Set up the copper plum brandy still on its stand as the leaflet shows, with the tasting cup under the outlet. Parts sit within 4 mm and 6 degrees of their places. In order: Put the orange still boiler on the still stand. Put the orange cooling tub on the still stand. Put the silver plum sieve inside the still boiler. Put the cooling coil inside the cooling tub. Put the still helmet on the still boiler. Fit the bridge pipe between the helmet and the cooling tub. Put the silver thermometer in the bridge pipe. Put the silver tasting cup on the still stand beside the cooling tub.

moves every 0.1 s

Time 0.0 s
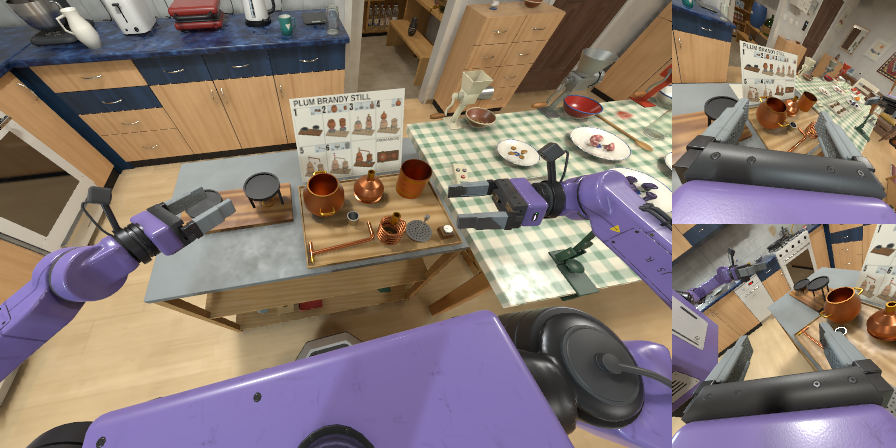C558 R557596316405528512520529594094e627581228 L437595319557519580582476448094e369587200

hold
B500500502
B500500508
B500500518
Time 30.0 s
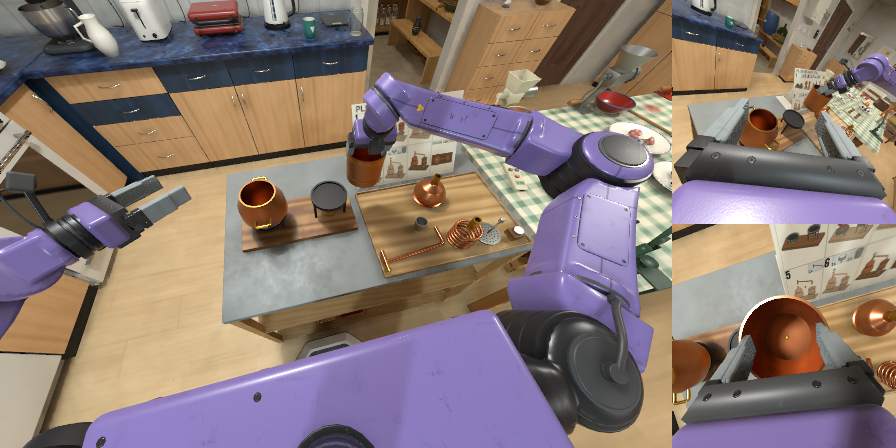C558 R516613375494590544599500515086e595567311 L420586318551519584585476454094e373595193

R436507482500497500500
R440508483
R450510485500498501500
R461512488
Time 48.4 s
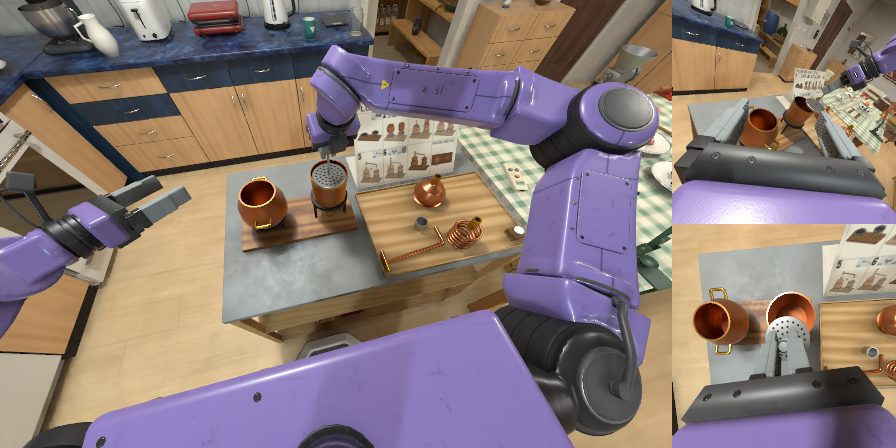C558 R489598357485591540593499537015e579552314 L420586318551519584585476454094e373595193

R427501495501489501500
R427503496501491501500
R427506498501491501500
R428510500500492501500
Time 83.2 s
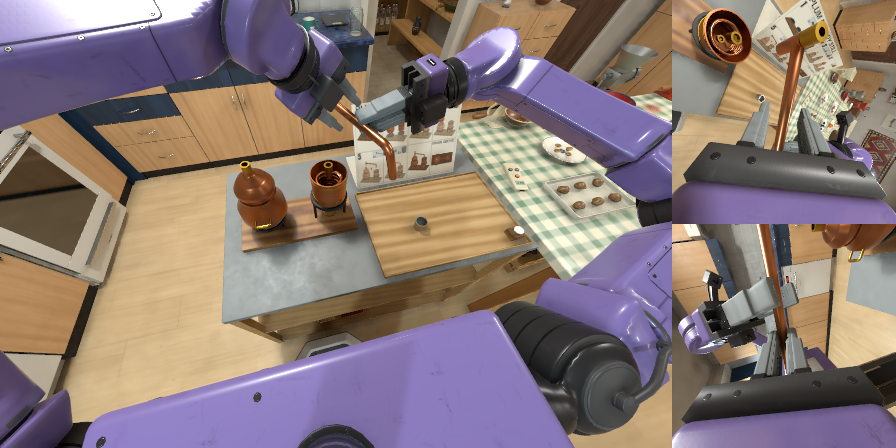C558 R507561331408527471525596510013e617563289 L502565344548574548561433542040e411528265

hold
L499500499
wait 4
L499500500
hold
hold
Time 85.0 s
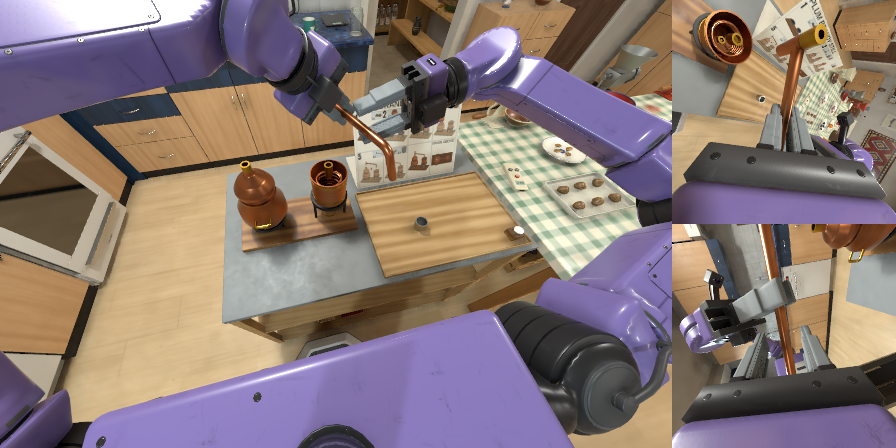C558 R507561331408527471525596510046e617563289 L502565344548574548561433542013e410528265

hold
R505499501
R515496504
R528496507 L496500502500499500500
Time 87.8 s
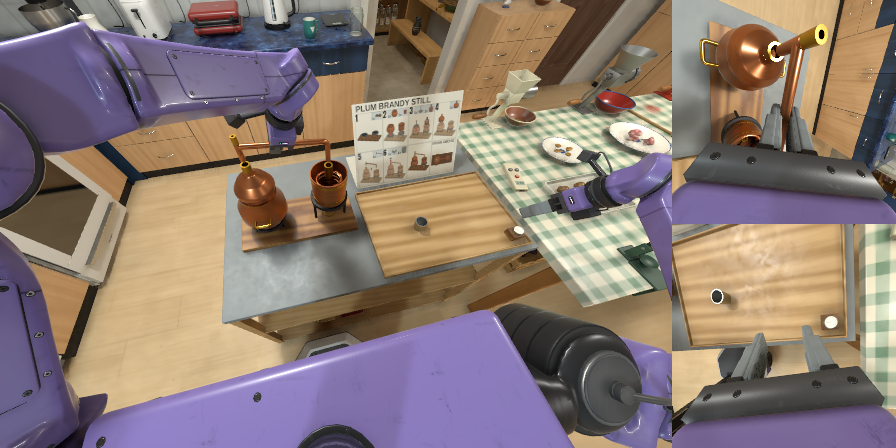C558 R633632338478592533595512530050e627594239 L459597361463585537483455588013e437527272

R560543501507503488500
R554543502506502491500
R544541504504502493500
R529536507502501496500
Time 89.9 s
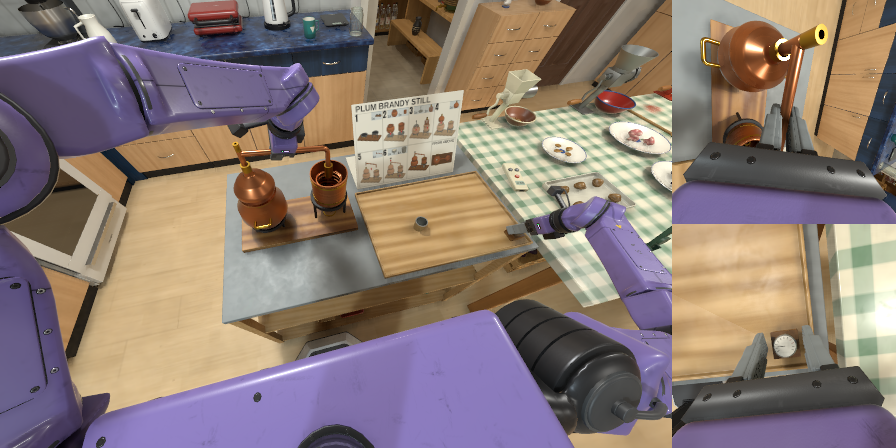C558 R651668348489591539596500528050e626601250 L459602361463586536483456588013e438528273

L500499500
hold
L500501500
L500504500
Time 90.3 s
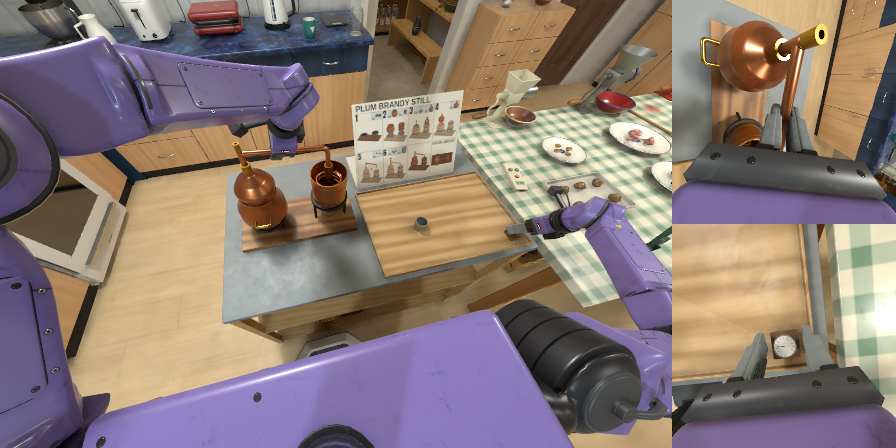C558 R651668348489591539596500528050e626601250 L459602361463586536483456588013e438528273

L500506500
L500508500
L500507500
hold
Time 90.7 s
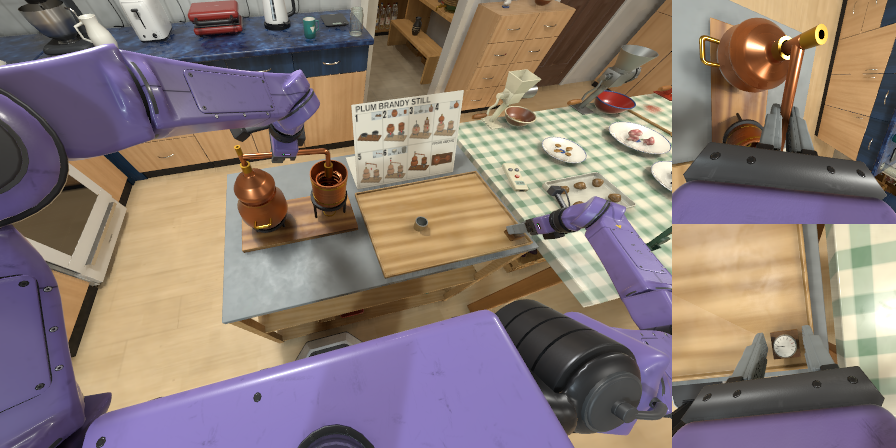C558 R651668348489591539596500528050e626601250 L459605361463586536483456588013e438529274

hold
hold
hold
R500500500500500500460 L500500499500501500523
R500500500500500500460
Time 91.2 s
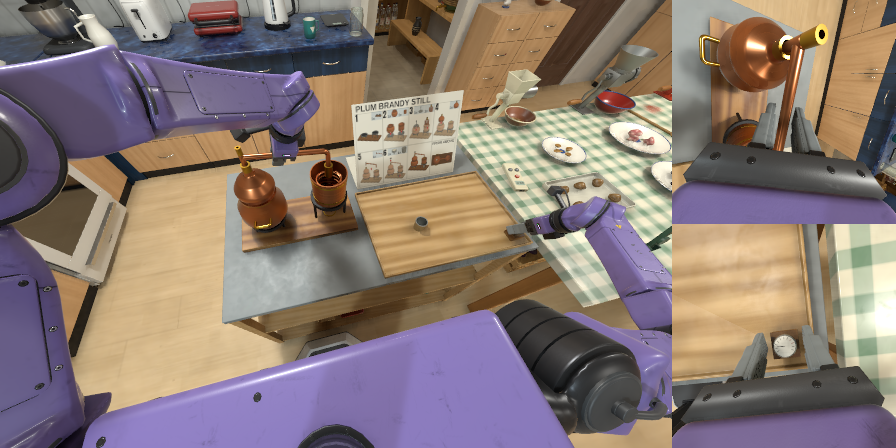C558 R651668348489591539596500528035e626601250 L459605361464586536483456588036e438529274

R500500500500500500460
R500499500500500500490
R499499500500500500490
R499499500500500500490
hold
R500500499 L499500500
hold
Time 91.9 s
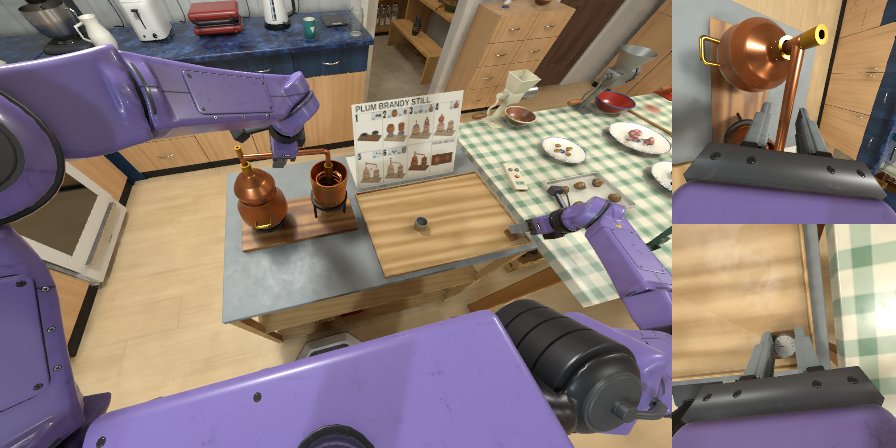C558 R651668348489591539596500528030e626601250 L459605361464586537484456588036e437529274

hold
hold
L500500500
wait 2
R500491500 L502490498
R499481500 L503480496
R493472500 L499472494
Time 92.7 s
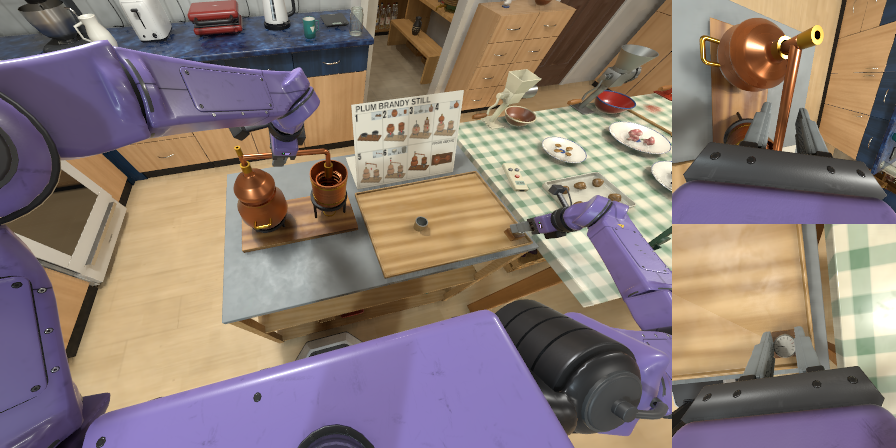C558 R651666348489591539596500527030e626600249 L460602360464586537484456588036e437528273

R484469500 L491470492
R468467502 L476470491500502500500
R453467504 L461470491500504500504
R442468506 L448472491500506500500
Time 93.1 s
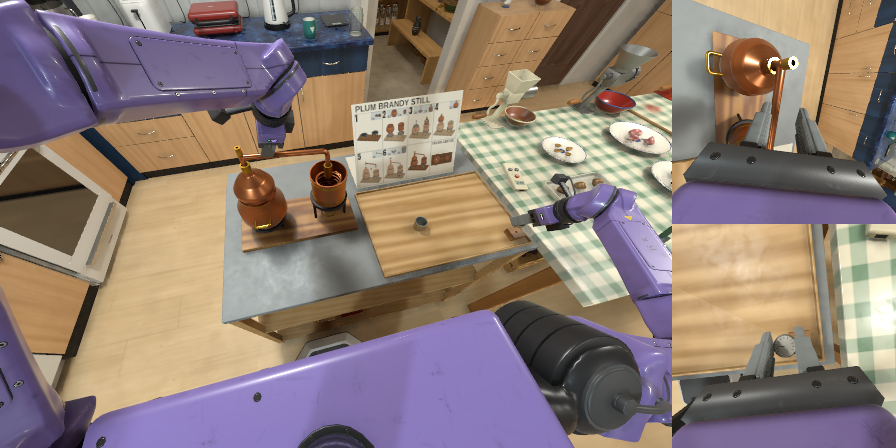C558 R642656348489591539596499527030e626598245 L453592358465586538486455588040e432523267

R437469508 L441476490500508500507
R436469511 L437481491500511500500e454490470
R436470513 L437486492500514500510e451496470
R437469516 L436492494500518501500e448502470
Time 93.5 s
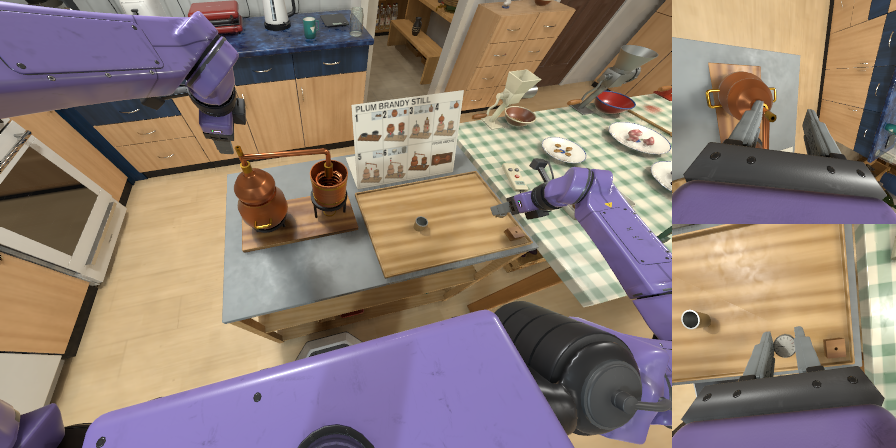C558 R621645351490591539596499527030e627597246 L434585355470586542496455589057e416519258

R438469517 L435496496500520501503
R438468516 L435497497500521500500
R438468515 L434497498500519500500
R437468512 L436495497500516500500
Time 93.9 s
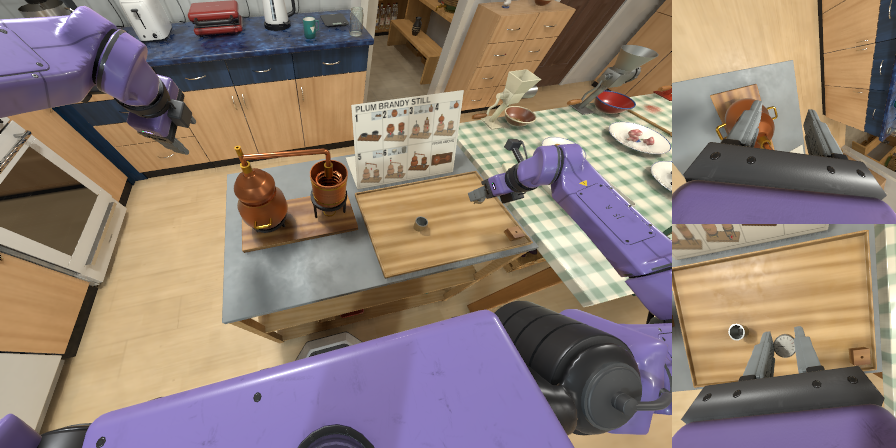C558 R603636356490591539596499527030e628592254 L415584353479586547515455588060e398523248

R437468510 L440493497500512500500
R437469507 L450492497500508500500
R436470505 L462494497
R435471503500500501500 L477496498
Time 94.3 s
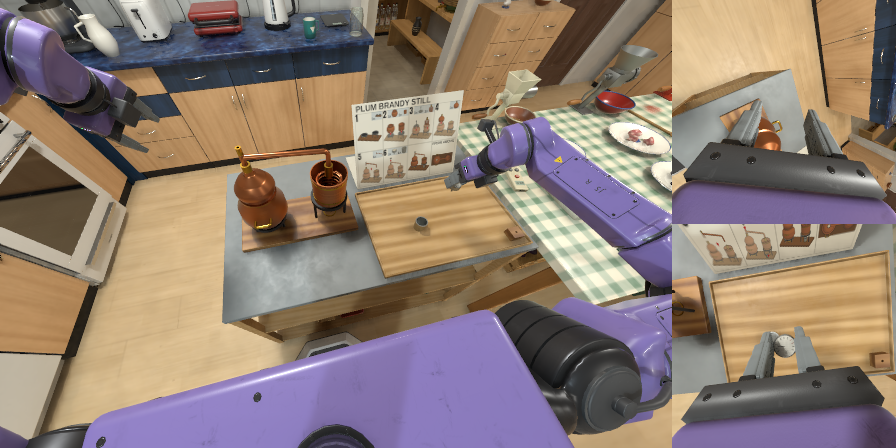C558 R579624359490591539596499527030e628583267 L394582352486586550527455585060e389529242

R435472502
R435472501
R435473500
R434473499
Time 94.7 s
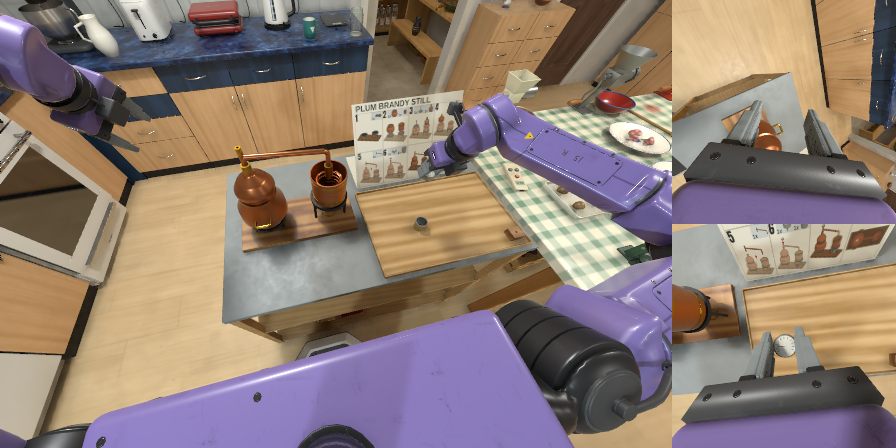C558 R557615360489591539596500527030e623570280 L391581352486586550527455585060e387529241

R433474499
R433474498
R433475498e461467538
R433475497
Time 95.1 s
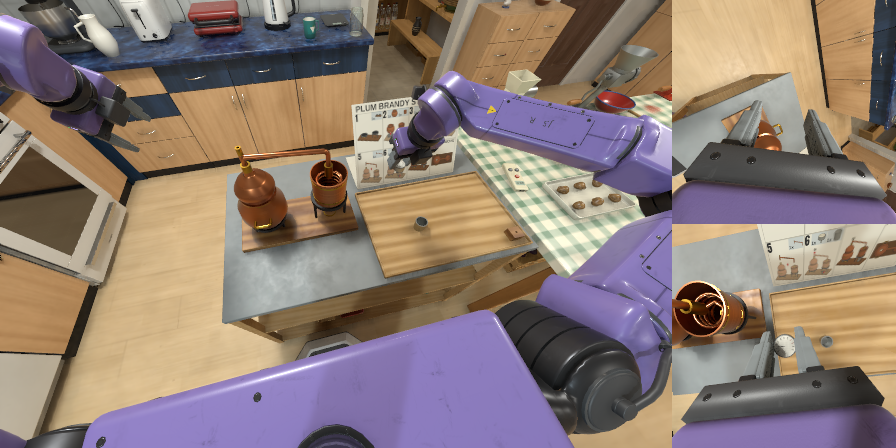C558 R535606359490591539596499527030e612557293 L391581352485586550527455585060e388529241

R432476497
R432476496
R432476496
R432476495
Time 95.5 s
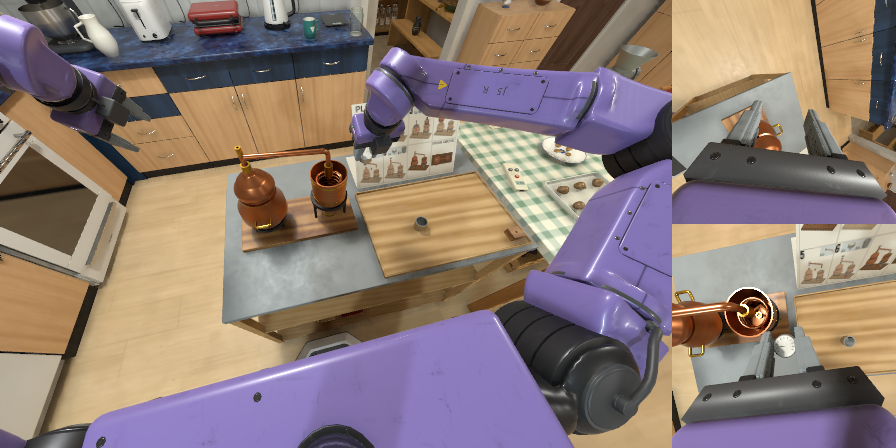C558 R512598357490591539596499527030e595547304 L391581352485586550527455585060e388529241

R432477495
R432477495
R432478495
R431478495501500501500
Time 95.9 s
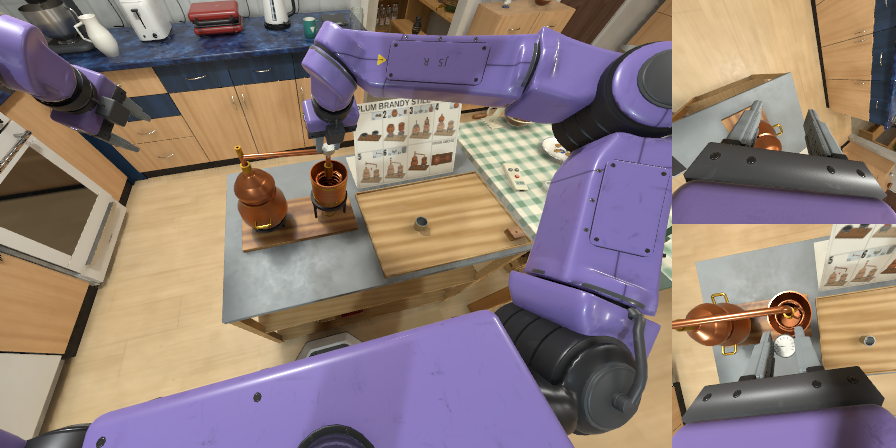C558 R489591355490592539596499527030e575540309 L391581352485586550527455585060e388529241

R431479495
R431480494
R431481494
R432482494
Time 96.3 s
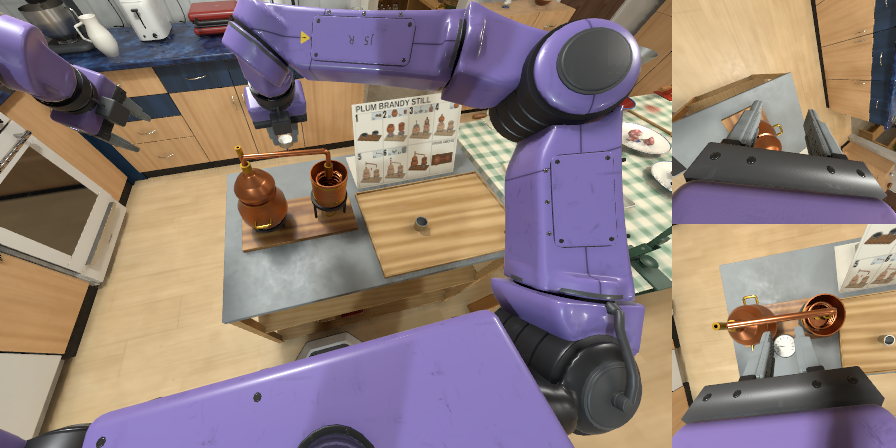C558 R469585353490591539596499527030e553537310 L391581352485586550527455585060e388529241

R435484495
R441489495
R450495496
R466504497
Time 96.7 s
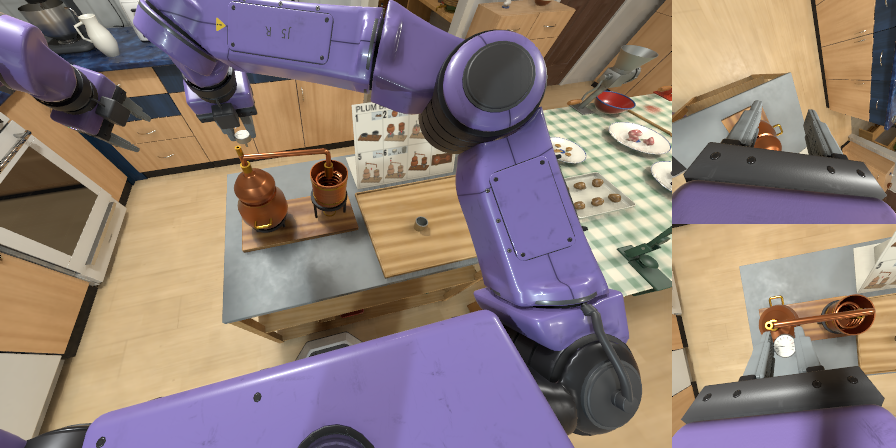C558 R448580351490591539596499527030e532538305 L391581352486586550527455585060e388529242

R481510500
R493510501 L501500500
hold
hold
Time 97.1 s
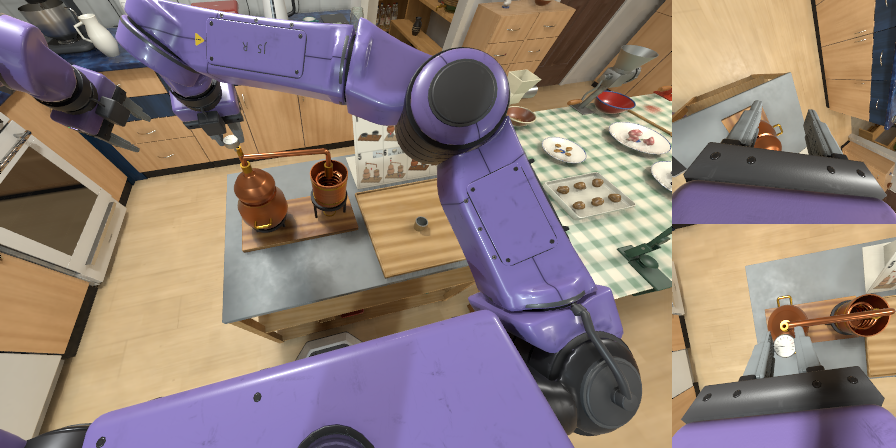C558 R441583350489591540596500527030e527541304 L391581352486586550527455585060e388529241

R500500500
hold
hold
hold
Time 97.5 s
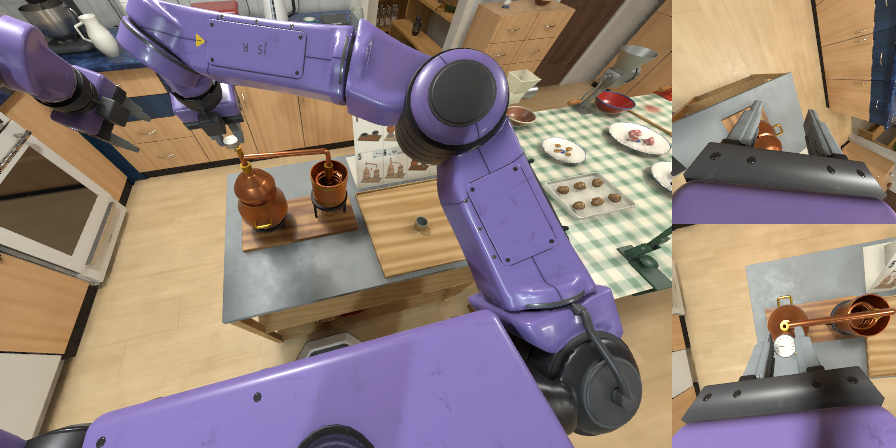C558 R441583351489591540596500527030e527541305 L391581352486586550527455585060e388529241

hold
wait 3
R499500504
R498501508
R498501512
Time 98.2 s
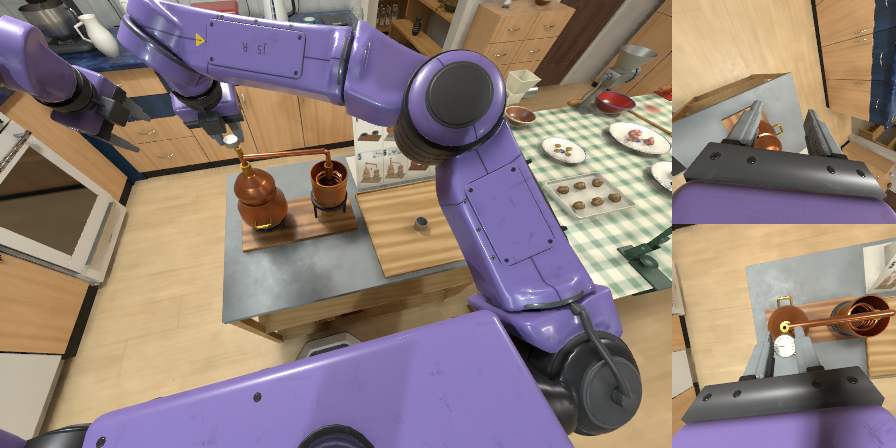C558 R441584352489591539596500527030e526541305 L391581352486586550527455585060e388529242

R497501513
R497501514500500500500
R497502512
R498505508
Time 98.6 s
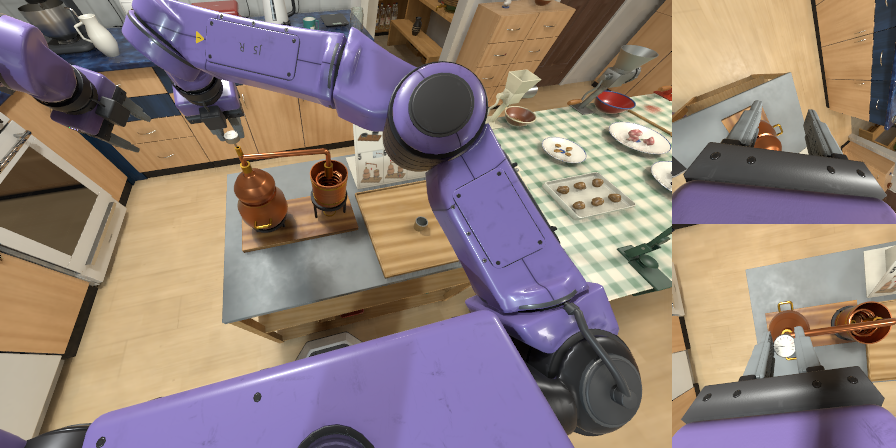C558 R440584356489591539596500527030e523544304 L391581352486586550527455585060e388529241

R500507504
R500508501
R500508500
R500506500
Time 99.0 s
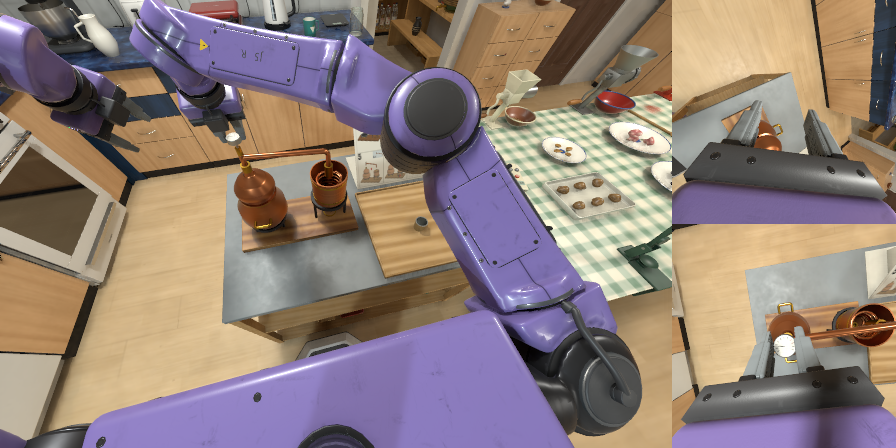C558 R439587357489591539596500527030e523545305 L391581352486586550527455585060e388529241

hold
hold
hold
hold
R501502500
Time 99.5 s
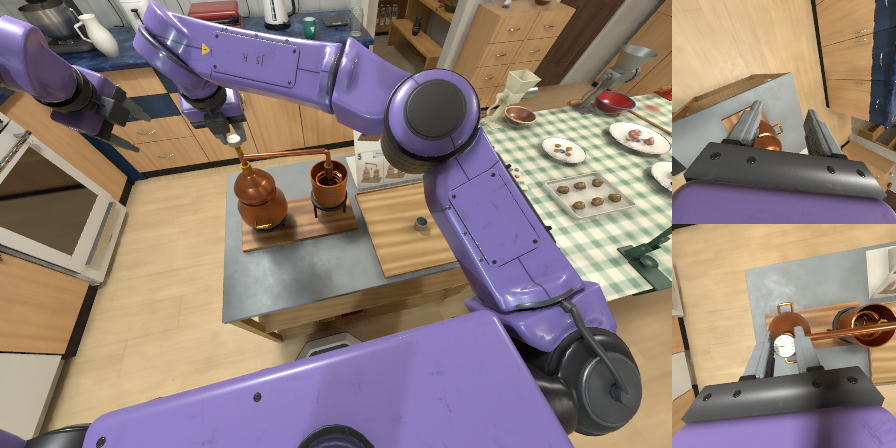C558 R439588357489591539596500527030e523545305 L391581352486586550527455585060e388529241

R501505500
R501508499
R500508499499500500500
R500506500
